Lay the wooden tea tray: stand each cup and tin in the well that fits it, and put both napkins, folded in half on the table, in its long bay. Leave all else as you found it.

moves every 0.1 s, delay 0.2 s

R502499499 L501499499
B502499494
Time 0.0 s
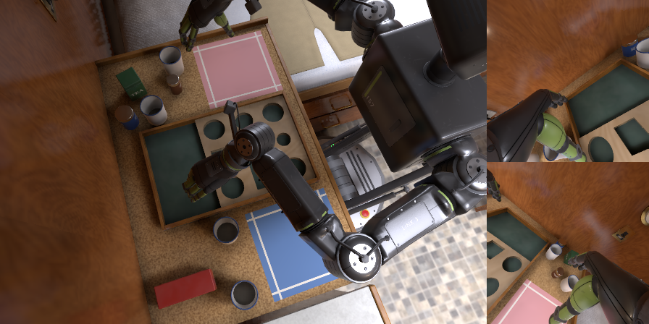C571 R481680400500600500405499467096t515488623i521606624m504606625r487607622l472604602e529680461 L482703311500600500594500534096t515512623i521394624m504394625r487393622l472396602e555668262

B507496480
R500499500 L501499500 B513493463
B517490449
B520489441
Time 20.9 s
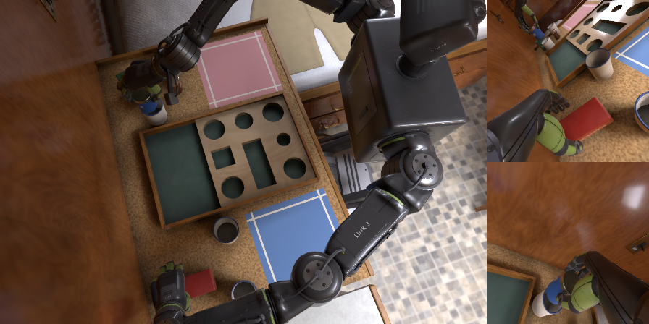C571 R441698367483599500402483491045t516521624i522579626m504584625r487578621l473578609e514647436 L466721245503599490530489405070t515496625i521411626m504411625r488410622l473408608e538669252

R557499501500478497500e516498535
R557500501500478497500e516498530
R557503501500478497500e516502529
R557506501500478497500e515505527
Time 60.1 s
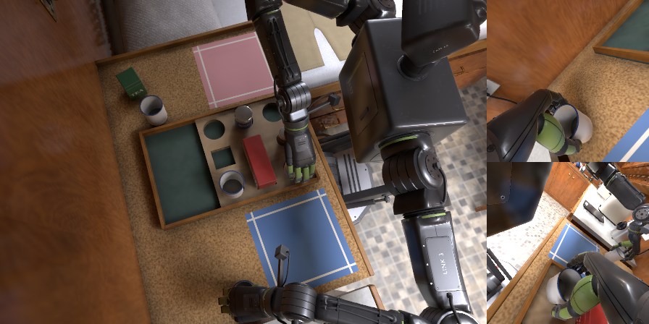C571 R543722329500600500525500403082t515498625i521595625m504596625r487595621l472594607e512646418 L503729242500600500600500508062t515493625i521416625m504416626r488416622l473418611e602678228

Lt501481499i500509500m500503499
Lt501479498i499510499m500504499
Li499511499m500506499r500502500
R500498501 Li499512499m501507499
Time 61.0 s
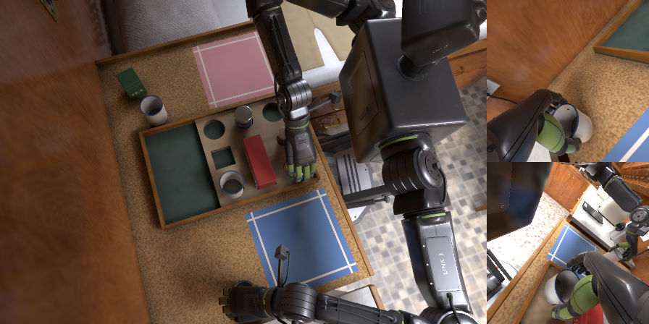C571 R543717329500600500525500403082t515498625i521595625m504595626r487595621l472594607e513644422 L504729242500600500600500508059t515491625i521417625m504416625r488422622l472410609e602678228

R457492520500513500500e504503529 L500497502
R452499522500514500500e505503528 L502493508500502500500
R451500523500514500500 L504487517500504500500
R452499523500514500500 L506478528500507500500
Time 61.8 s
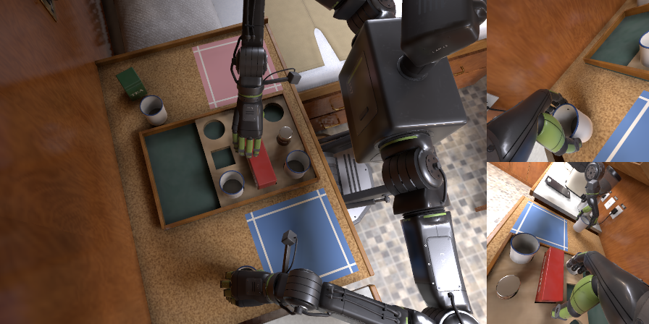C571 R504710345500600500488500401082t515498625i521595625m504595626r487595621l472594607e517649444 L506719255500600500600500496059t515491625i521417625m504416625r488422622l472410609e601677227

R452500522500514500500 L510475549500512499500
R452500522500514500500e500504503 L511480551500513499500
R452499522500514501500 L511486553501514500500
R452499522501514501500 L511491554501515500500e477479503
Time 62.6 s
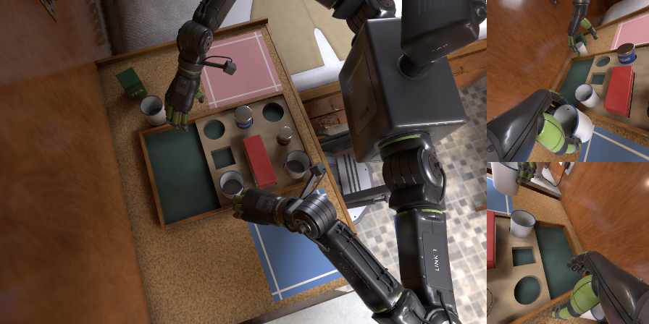C571 R461711363500600500448500414082t515498625i521595625m504595626r487595621l472594607e515654445 L513704299500600499590500457059t515491625i521417625m504416625r488422622l472410609e581661230

R456505520500512501500 L511500554501515500500e460475521
R464503516500511501500 L511499554501514500500
R475502512500508501500 L512498555501514500500
R487501507500504501500 L512499555500514500500
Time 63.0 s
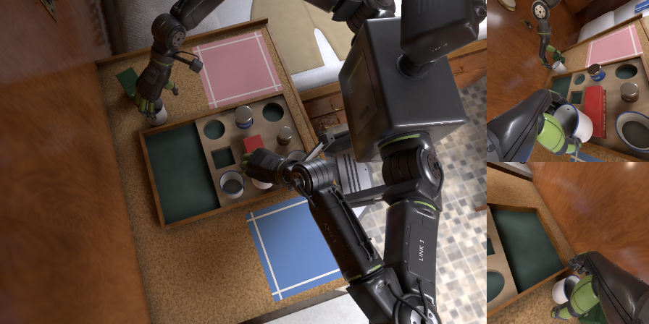C571 R440713372500600499433500426082t515498625i521595625m504595626r487595621l472594607e512658439 L517704322500600500579500438059t515491625i521417625m504416625r488422622l472410609e563650238

L511499554500514500500e459480539
L511499554501515500500e463483541
L511498554501515500500e465487544
L512499554501514500500e467491547
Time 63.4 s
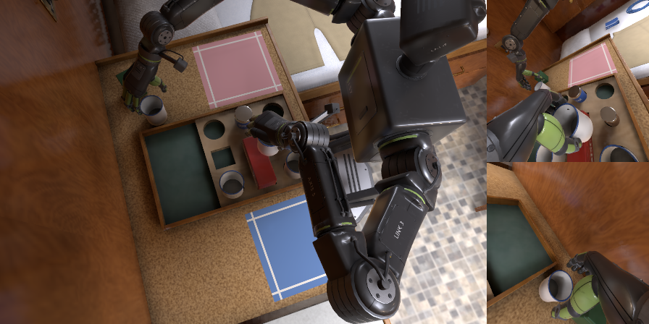C571 R435714374500600499429500430082t515498625i521595625m504595626r487595621l472594607e511660438 L521704346501600499564499423059t515491625i521417625m504416625r488422622l472410609e545641255

L511500553501514500500e470495547
L509512542501511500500
L506527528501507501500
L503532513501504501500
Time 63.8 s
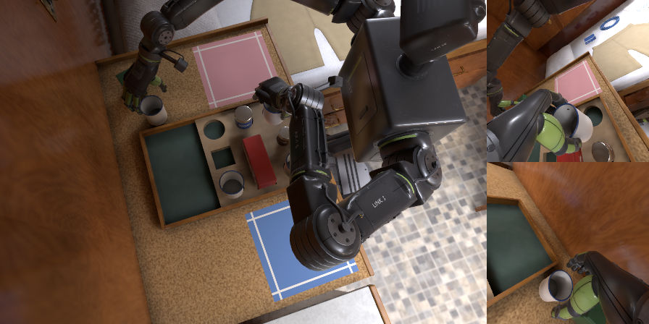C571 R435713374500600499429499430082t515498625i521595625m504595626r487595621l472594607e511659438 L525705369501600499546499411059t515491625i521417625m504416625r488422622l472410609e532639275

L501526503
L501515499
Lt500482498i500512499m500507499
hold
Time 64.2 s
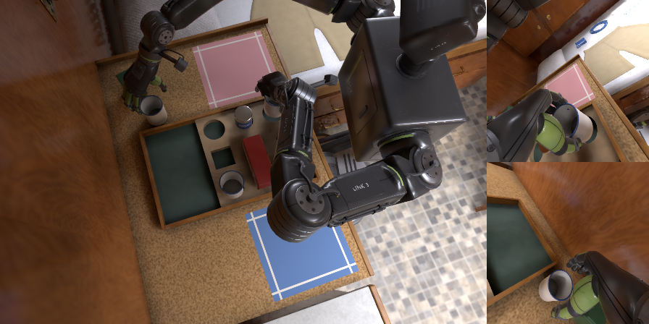C571 R435714374500600499429499430082t515498625i521595625m504595626r487595621l472594607e512659438 L526718374500600500541500409059t515491625i521417625m504416625r488422622l472410609e526646280

hold
hold
hold
R501499498 L500499498
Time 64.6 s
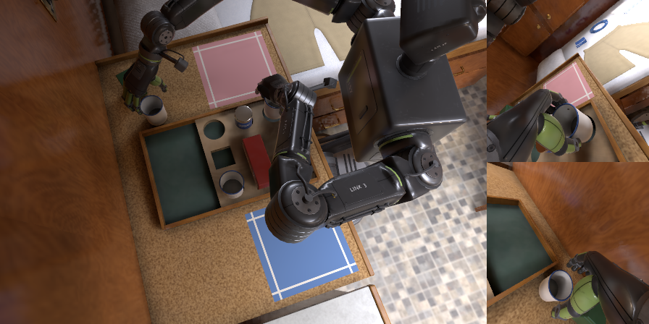C571 R435714374500600499429499430082t515498625i521595625m504595626r487595621l472594607e512659438 L526718374500600500542500409059t515491624i522417625m504416625r488422622l472410609e526646280

hold
hold
R502498499 L501499499
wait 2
R501501499 L502500500
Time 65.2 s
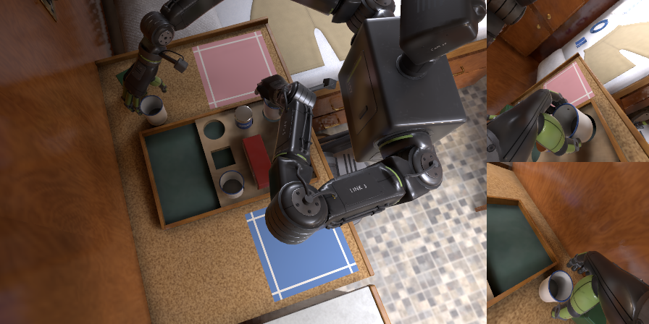C571 R435713374500600499429499430082t515498625i521595625m504595626r487595621l472594607e511659438 L526718374500600500542500409059t515491624i522417625m504416625r488422622l472410609e526646280

R502503498501500500500 L502502501
R502504498 L501504502
R502504498 L501504502
R502505498 L502503501
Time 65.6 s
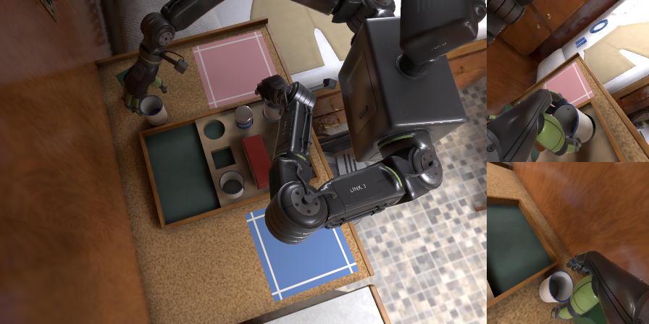C571 R435715374500600500429500430082t515498625i521595625m504595626r487595621l472594607e511660437 L526719374500600500542500409059t515491624i522417625m504416625r488422622l472410609e526647280

R502505498 L502503501
R501504499 L501503500
R501504499 L501504500
R501504500 L501504499e500501501
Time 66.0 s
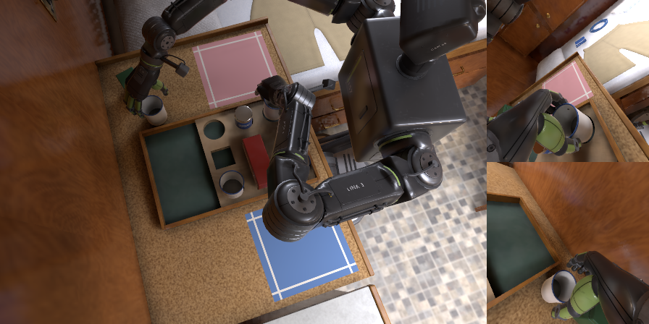C571 R435717373500600500429500430082t515498625i521595625m504595626r487595621l472594607e511661437 L526721375500600500542500409059t515491624i522417625m504416625r488422622l472410609e525648281

R502504500 L501503499
R502504500 L501502500
R501504499 L501503500
R501505500 L501504499
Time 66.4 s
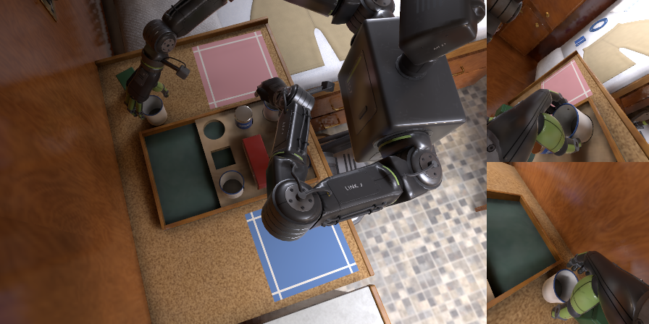C571 R435719373500600500429500430082t515498625i521595625m504595626r487595621l472594607e511662437 L526723375500600500541500409059t515491624i522417625m504416625r488422622l472410609e524649282

R501505500 L501504499
R501504500 L501503500
R501504499e499500497 L502503500
R501504499 L501503499
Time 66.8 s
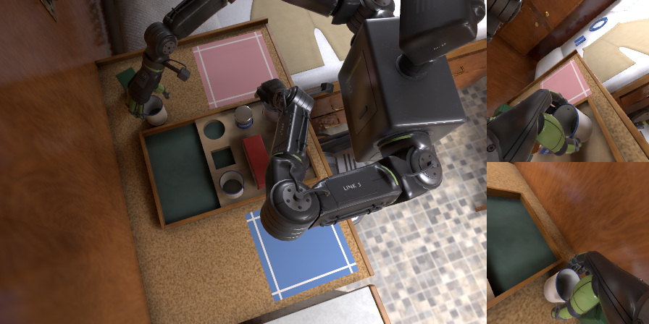C571 R435722373500600500429500430082t515498625i521595625m504595626r487595621l472594607e511664437 L526725375500600500542500409059t515491624i522417625m504416625r488422622l472410609e524651282

R502502499 L501504499
L501505500
L501499500t502481498
R500498500
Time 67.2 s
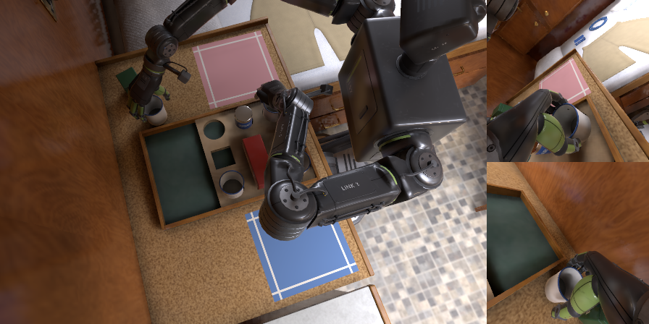C571 R435724373500600500429500430082t515498625i521595625m504595626r487595621l472594607e510664437 L526727375500600500542500409059t514491624i522418625m504417625r488423622l472410609e523652282

L501498500
hold
hold
hold
